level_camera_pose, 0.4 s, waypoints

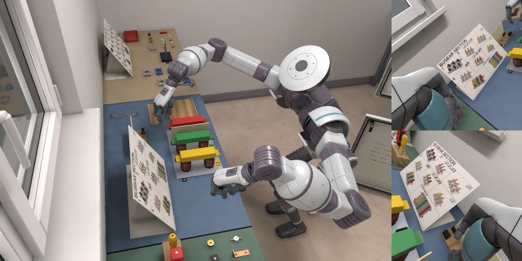R -145 1077 1313, -5 100 -6, -67 -8 -73, 12, tips 21 35 153, 23 81 155, 9 54 93. L 120 957 734, 0 100 0, 98 0 -22, 0, tips 30 -55 100, 26 -59 154, 8 -55 93. Base. Camera 1262, 1 66 75, 100 -2 0
R464769578495600494433492427012t500500500i500500500m500500500 L530739434500600500598500478000t500500500i500500500m500500500 B500500500

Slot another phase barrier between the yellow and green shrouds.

R442770577493600497407492463011 L530739433t501500500
